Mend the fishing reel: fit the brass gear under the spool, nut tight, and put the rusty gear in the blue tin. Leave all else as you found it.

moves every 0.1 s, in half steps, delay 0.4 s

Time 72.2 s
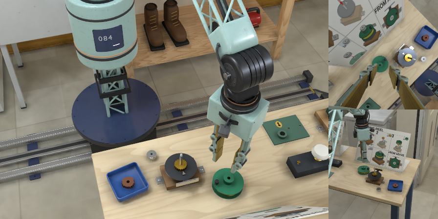C548 R541733408498600501425498566047e493591496

R500504500
hold
hold
R501516501
R503532500
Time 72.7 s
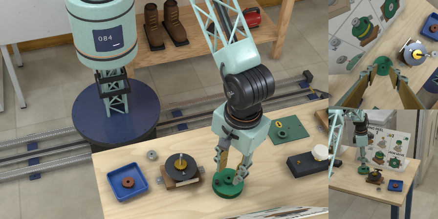C548 R542742408499600500429499571047e494594494

R501540499
R500530497
R500516500
hold
hold
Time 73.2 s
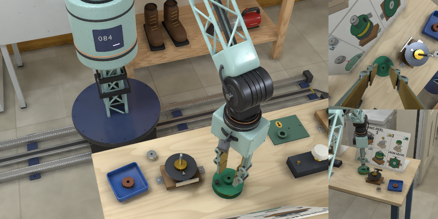C548 R542747407500600500429499571047e495597493

hold
R500500500500500500474
hold
hold
hold
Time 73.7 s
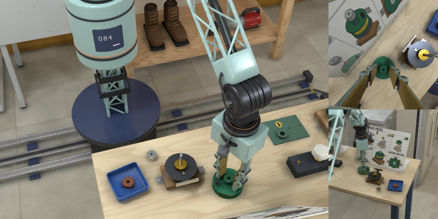C548 R542749407500600500429500571047e495598492

hold
hold
hold
R500500500500500500492
hold
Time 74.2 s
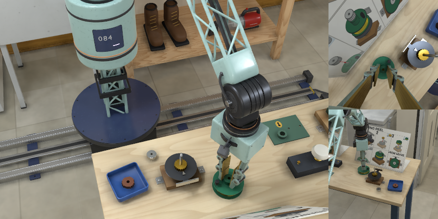C548 R542749407500600500429500571028e495598492

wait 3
R500480500
R497454500
R491426503
R483412503
R469408508
R452412513
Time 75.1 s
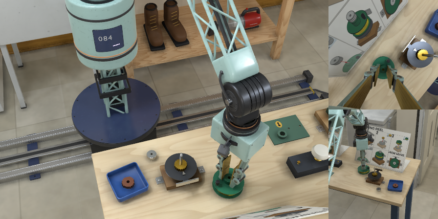C548 R542745407500600500429500571027e494595493

R432430519
R418446521
R411466523
R409482524
R420494521
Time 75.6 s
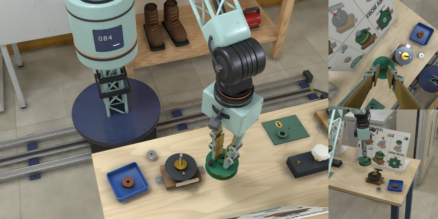C548 R532722410500600499429501571027e485578502

R439500515
R462508509
R479512504
hold
R499502501
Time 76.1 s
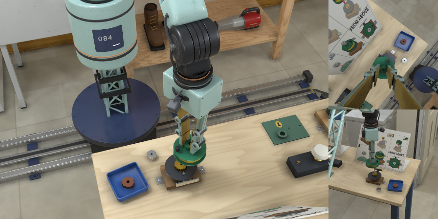C548 R510717416501600499429501571027e472567507

hold
hold
R500500500
R500502500
R500506500
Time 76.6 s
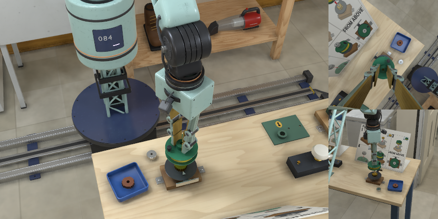C548 R507719417500600500429500571027e471567506

R500510500
R500510500
R500508500
R500506500
R500508500
R500508500
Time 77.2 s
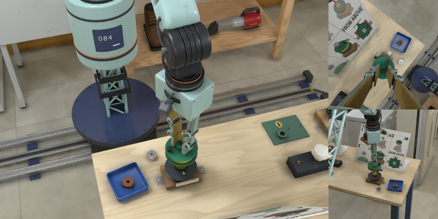C548 R507721417500600500429500571027e471568506

R500506500
R500504500
R500504500
R500506500
R500506500
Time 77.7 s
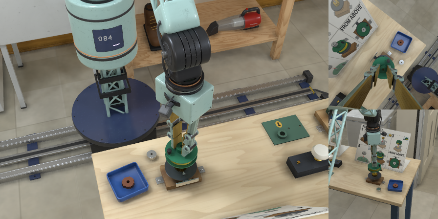C548 R507723417500600500429500571027e472569505

R500508500
R500508500
R500510500
R500510500
R500510500
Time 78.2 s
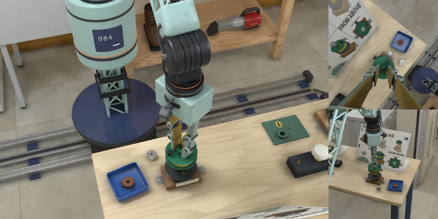C548 R507725417500600500429500571027e472570504

R500508500
R500508500
R500510500
R500512500
R500510500
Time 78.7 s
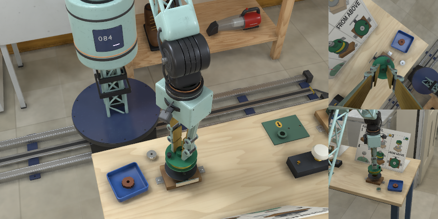C548 R507728417500600500429500571027e472571503

R500508500
R500510500
R500510500
R500510500
R500508500
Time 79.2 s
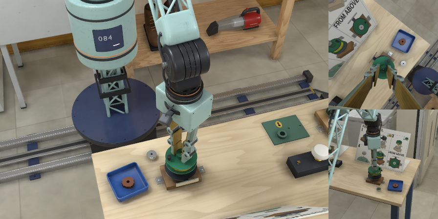C548 R507731417500600500429500571027e473572502

R500508500
R499504501
R500502500
R500500500
hold
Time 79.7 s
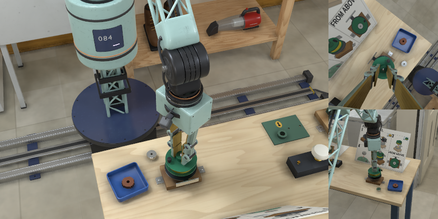C548 R507734416500600500429500571027e473574501

hold
R500502500500500500514
hold
hold
hold
hold
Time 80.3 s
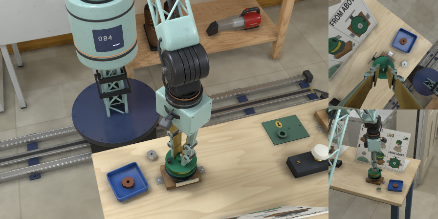C548 R507734417500600500429500571027e473574501

hold
R500488500
R499468501
R493452507500498500506
R480448514500496500500
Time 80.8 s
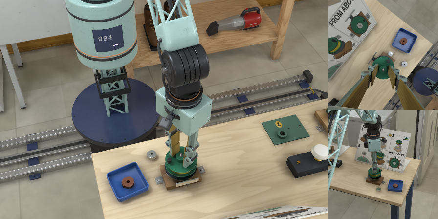C548 R507734417500600500429500571042e473574500

R461464529500494500500
R440486544501494499500
R430516554501494499500
R427540554501494501500
R440558544503494503500
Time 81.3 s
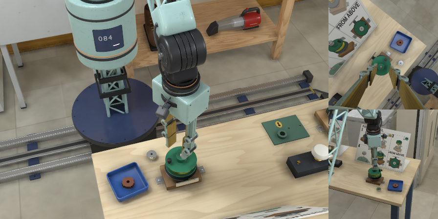C548 R503724420500600499427500569048e469566507

R457574530503494503500
R476576518501494501500
R490560510501494501500
R496542504
R500532500
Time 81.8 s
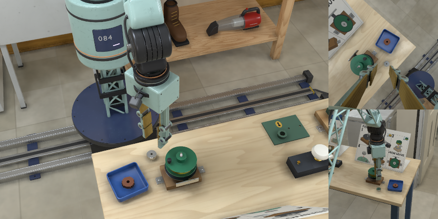C548 R486736432501600499424501564048e462563507

R500518500
hold
hold
hold
hold
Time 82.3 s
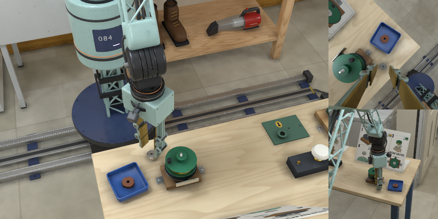C548 R485747434500600500422500562048e463569502

R500520500
R500536500
R499542499
R499530501
R500518500
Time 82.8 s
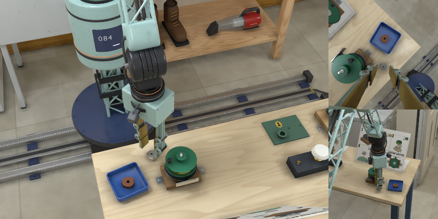C548 R485748434500600500422500562048e463569501

hold
R500498500
hold
R500500500500498500475
hold
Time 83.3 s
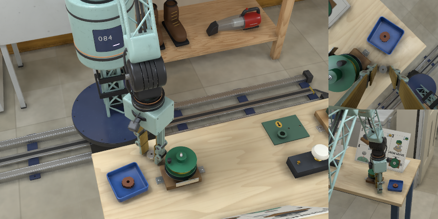C548 R485756434500600500422500562048e464574497

R500500500500500500500
hold
hold
hold
R500500500500500500492
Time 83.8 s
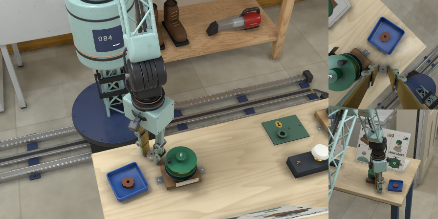C548 R485755434500600500421500562029e464574497

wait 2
R500476500
R500452500500498500500
R503430500500484500500
R509424494500470500500
R514420489501464501500
R522424482501464501500
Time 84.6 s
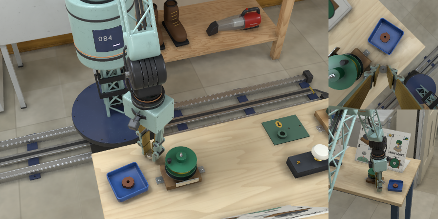C548 R485750434500600500421500561029e463570500

R536436474503462500500
R546444464503462500500
R556462457500462500500
R559478454500462500500
R560490456499462499500
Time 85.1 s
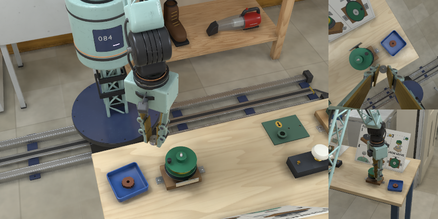C548 R490730430500600500406500533029e463562509

R553500460499466499500
R536510471497474497500
R519514485497484497500
hold
R501502501
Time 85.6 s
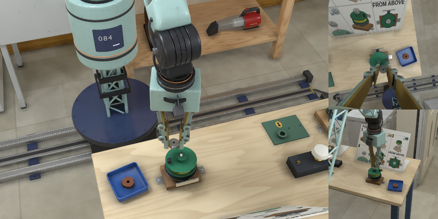C548 R505723418499600501400499498029e471568505

hold
hold
hold
R500504500
R500508500
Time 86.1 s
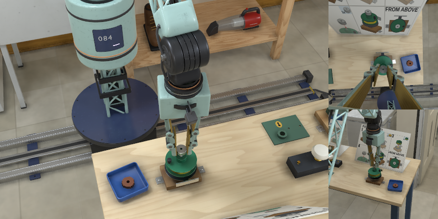C548 R507725417500600499400500491029e472569504

R500508500
R500508500
R500508500
R500508500
R500506500
R500506500
